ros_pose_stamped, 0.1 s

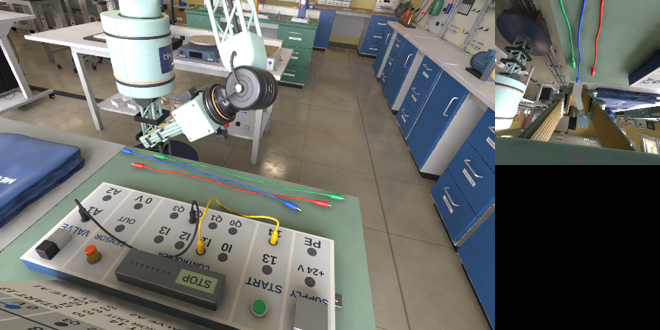R 428 -633 887, -81 9 -58, -11 -99 0, 24. Camera 808 -1166 1279, -15 78 -61, 97 25 8
pose: {position: {x: 0.4276, y: -0.6328, z: 0.8873}, orientation: {x: -0.887, y: 0.047, z: 0.459, w: 0.026}}
gripper: {position: 0.0237}

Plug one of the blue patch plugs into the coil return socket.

pose: {position: {x: 0.4179, y: -0.6318, z: 0.8843}, orientation: {x: -0.887, y: 0.048, z: 0.459, w: 0.026}}
